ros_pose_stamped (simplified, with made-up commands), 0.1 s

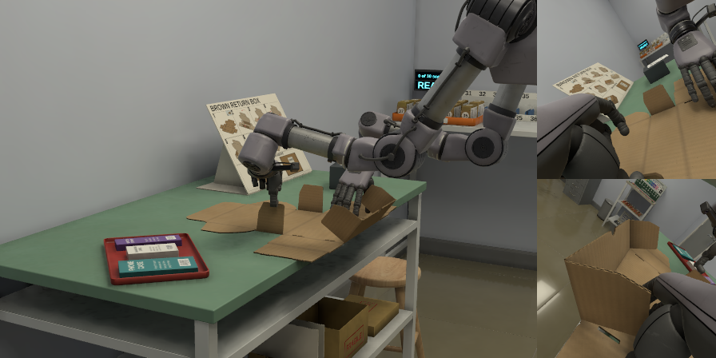R 444 -117 865, 2 3 -100, 3 100 3, 96, tips 15 -13 122, 26 106 124, 5 106 125, -16 106 122, -40 102 103. L 589 94 936, 9 -37 -93, -38 85 -37, 29, tips 20 -19 112, 24 -82 116, 5 -44 74, -11 -40 66, -27 -38 59. Base. Camera -279 1768 1379, 46 -87 -21, -88 -47 0
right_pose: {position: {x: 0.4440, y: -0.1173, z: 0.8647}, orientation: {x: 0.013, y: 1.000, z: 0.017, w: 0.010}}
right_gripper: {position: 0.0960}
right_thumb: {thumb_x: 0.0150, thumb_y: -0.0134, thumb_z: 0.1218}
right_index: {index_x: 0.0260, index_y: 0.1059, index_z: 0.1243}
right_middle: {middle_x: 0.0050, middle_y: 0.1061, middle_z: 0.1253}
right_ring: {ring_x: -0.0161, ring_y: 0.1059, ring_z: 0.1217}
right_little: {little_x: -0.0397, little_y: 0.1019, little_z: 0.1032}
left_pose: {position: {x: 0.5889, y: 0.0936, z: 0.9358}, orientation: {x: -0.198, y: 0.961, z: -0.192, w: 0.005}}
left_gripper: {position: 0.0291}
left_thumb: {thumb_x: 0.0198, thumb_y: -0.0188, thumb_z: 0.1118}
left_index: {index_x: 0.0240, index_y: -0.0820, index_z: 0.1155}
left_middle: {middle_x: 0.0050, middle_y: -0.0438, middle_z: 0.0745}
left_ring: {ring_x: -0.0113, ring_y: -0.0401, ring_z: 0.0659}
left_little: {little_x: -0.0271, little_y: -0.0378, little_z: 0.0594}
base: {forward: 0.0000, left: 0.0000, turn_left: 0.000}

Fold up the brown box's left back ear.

right_pose: {position: {x: 0.4365, y: -0.1203, z: 0.8474}, orientation: {x: 0.017, y: 1.000, z: 0.000, w: -0.001}}
right_gripper: {position: 0.0891}
right_thumb: {thumb_x: 0.0150, thumb_y: -0.0083, thumb_z: 0.1226}
right_index: {index_x: 0.0259, index_y: 0.1067, index_z: 0.1243}
right_middle: {middle_x: 0.0050, middle_y: 0.0931, middle_z: 0.1284}
right_ring: {ring_x: -0.0159, ring_y: 0.1061, ring_z: 0.1217}
right_little: {little_x: -0.0394, little_y: 0.1020, little_z: 0.1037}
left_pose: {position: {x: 0.5861, y: 0.0626, z: 0.9189}, orientation: {x: -0.198, y: 0.960, z: -0.196, w: 0.006}}
left_gripper: {position: 0.0378}
left_thumb: {thumb_x: 0.0138, thumb_y: -0.0098, thumb_z: 0.1158}
left_index: {index_x: 0.0238, index_y: -0.0822, index_z: 0.1156}
left_middle: {middle_x: 0.0050, middle_y: -0.0438, middle_z: 0.0746}
left_ring: {ring_x: -0.0113, ring_y: -0.0401, ring_z: 0.0657}
left_little: {little_x: -0.0271, little_y: -0.0374, little_z: 0.0594}
base: {forward: 0.0001, left: -0.0001, turn_left: 0.000}
